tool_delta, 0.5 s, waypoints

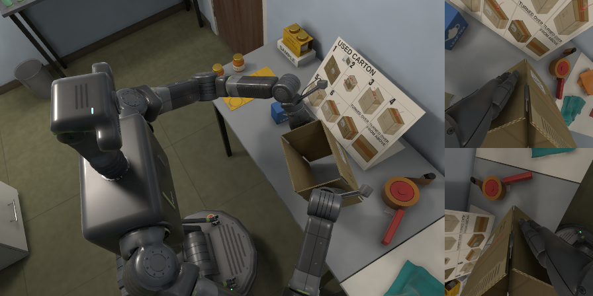R 193 904 396, 0 37 93, 34 87 -35, 30, tips 55 104 75, 27 143 97, 5 154 102, -17 144 98, -40 121 88. L 179 906 498, 26 38 -89, -23 -87 -44, 30, tips 55 -104 74, 26 -143 97, 5 -154 101, -18 -145 97, -40 -123 85. Base. Camera 1123, -12 86 50, 99 14 0

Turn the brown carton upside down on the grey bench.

R502507511500499540497t500500500i499498502m500497504r500501498l500500500 L512489506496471471498t499500500i500501501m501504505r500502504l500500500
